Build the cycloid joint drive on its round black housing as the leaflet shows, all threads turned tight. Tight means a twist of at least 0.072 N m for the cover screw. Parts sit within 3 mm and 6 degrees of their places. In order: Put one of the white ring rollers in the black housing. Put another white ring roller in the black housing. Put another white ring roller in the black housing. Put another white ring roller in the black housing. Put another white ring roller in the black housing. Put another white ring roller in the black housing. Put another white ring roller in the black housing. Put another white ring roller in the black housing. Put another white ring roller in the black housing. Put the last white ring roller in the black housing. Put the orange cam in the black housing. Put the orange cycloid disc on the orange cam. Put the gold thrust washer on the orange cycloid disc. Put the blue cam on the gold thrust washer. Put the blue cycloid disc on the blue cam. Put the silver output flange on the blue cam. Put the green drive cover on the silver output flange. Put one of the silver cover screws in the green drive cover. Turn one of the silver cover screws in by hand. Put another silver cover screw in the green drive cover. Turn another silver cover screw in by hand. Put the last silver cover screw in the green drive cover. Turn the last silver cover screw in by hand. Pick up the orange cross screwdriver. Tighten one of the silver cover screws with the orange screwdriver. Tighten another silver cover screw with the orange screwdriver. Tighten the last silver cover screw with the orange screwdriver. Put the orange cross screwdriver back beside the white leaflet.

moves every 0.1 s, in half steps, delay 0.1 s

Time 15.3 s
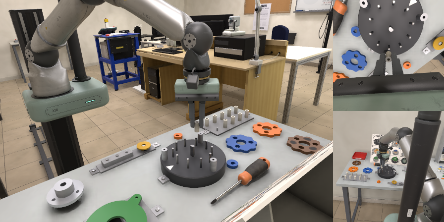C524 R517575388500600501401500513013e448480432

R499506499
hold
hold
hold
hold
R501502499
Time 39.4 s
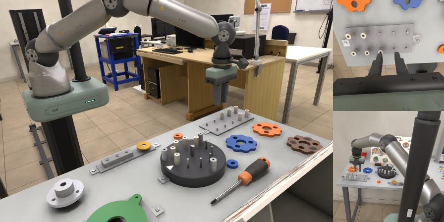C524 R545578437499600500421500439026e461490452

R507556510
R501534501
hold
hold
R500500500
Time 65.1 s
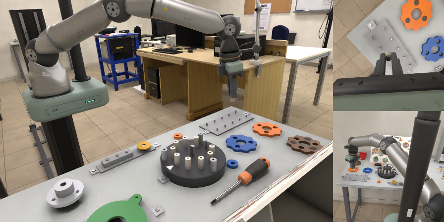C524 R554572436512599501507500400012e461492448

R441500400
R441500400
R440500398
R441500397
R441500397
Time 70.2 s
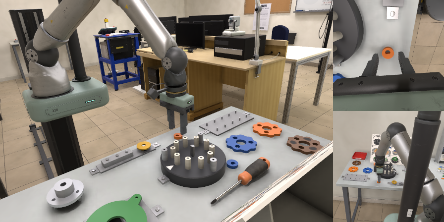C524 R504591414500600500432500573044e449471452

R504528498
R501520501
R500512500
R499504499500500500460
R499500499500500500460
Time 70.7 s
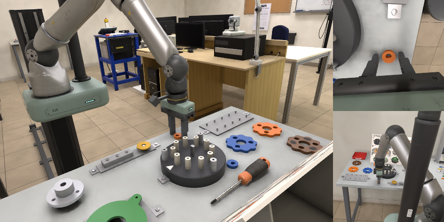C524 R505596413500600500432500573044e452475451

R500500500500500500460
R500500500500500500490
R500494500500500500490
R500472500500500500490
R501444499
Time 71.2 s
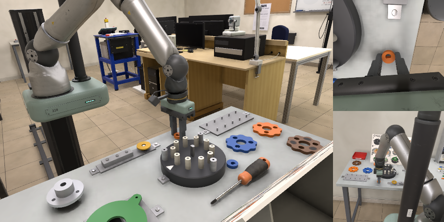C524 R505594413500600500432500573029e451473451

R501416490500496500500
R502406480500486500500
R504434476500458500500
R505470474500430500500
R508488472500416500500
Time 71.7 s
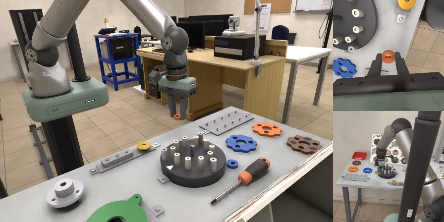C524 R506576409501600500417500556029e444465451

R506494467500414500500
R506498464500416500500
R508500463500416500500
R508500463500416500500
R508500463500414500500
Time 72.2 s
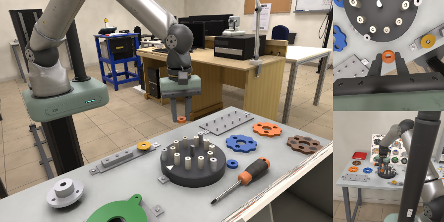C524 R508575399500600500405500470029e441468437

R508500460500414500500
R508500460499416499500
R508502463499416499500
R508500463500414500500
R506502462500414500500
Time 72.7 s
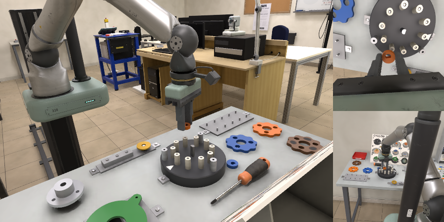C524 R510575390500600500449500414029e439473428

R508500460500416500500
R508500463500416500500
R509500464500416500500
R506502464500414500500
R506508467500420500500
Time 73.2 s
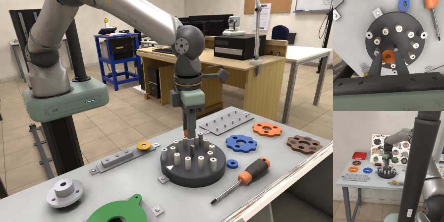C524 R512575378500600500536500407029e437482416

R504522479499452499500
R501530490499484499500
R501520499500496500500
R501506499
hold
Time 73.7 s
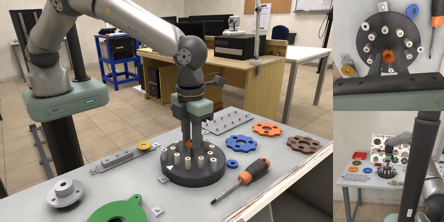C524 R512580375500600500556500417029e438486413

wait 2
R500502500500502500500
R501506501
R501516501500502500500
R500524500
R500528500
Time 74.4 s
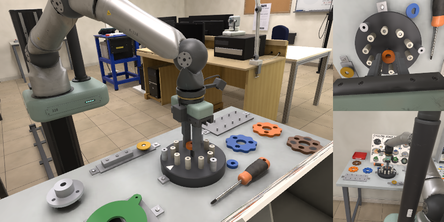C524 R512582375500600500554500416029e438487413

R500526500
R500526500
R500524500
R500516500
hold
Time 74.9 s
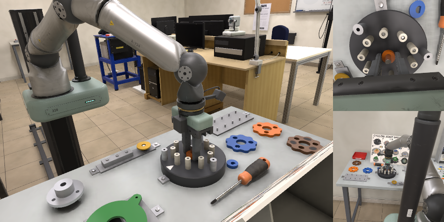C524 R512589375500600500554500416029e440491412

hold
R500504500500500500510
R500504500500500500508
hold
hold
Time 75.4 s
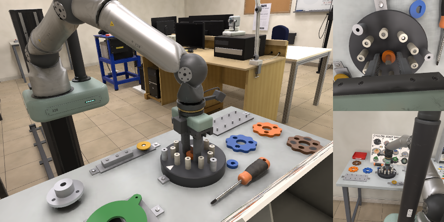C524 R512589375500600500554500416037e440491412

R500486500
R500460500
R514436508501502496500
R537428525505508489500
R565442542508512480503
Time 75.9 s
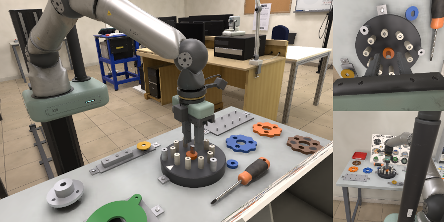C524 R515579376503600501553499415037e439487413

R588472556509516473500
R602494564511520469500
R603502565511522469500
R603500568512520467500
R605500570512520467500
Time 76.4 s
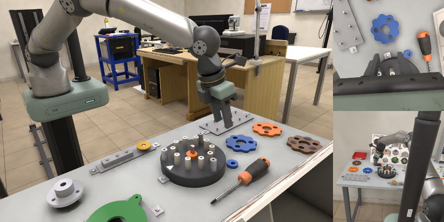C524 R543574395532594508535496407040e443488418

R605502567511522466500
R605500567511522466500
R602506567511522466500
R603514565512522464500
R586536555511518469500
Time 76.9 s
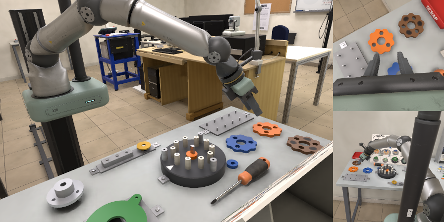C524 R571575413561579508514499401040e453496426

R556564537507510481500
R530570518501504493500
R511556505500502497500
R501534501
hold
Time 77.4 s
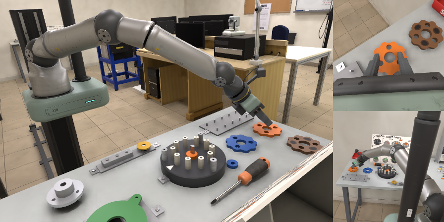C524 R579589418568573507509501400040e458507428

hold
hold
hold
R499510499
R497518497
R498522496
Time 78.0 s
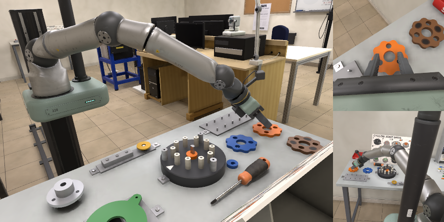C524 R579590418568573507509500400040e458509428

R499520499
R500512500
R500504500500500500461
hold
R499502501
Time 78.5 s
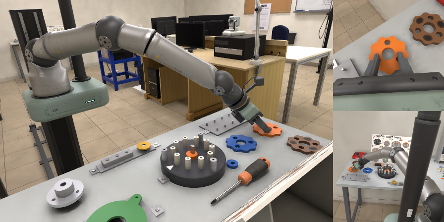C524 R579594418568573506509500400036e458512427

hold
R499502501500496500500
R493504510501476501500
R488502519501454501500
R485502519501444501500
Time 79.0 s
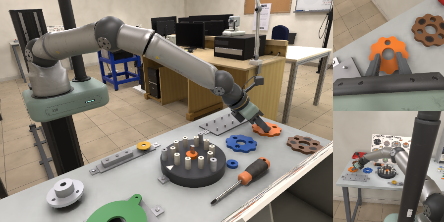C524 R578594419567573514521500402035e456516422

R488500516500450500500
R492500509500470500500
hold
R499500501
hold
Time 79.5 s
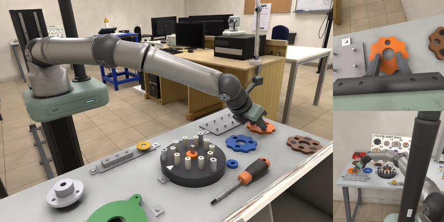C524 R576594422560573533549500413035e456524420

hold
R500500500500500500510
R500500500500500500505
hold
hold
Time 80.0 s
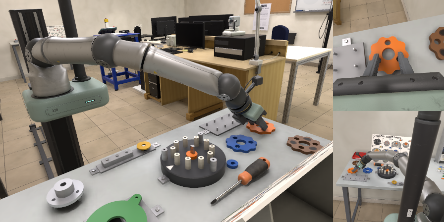C524 R575594422560573533549500413040e456523420

R501498499
R504486498501504501500
R507474498501514501500
R510476498500538506500
R510490498500558511500
R511498500499568513500
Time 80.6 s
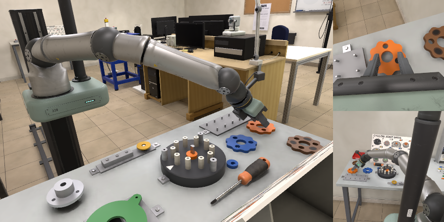C524 R577590421562574525536501407040e456517422

R513500495499572513500
R514498494499572510500
R515496493499570510500
R514498494499562510500
R513502498497552509500
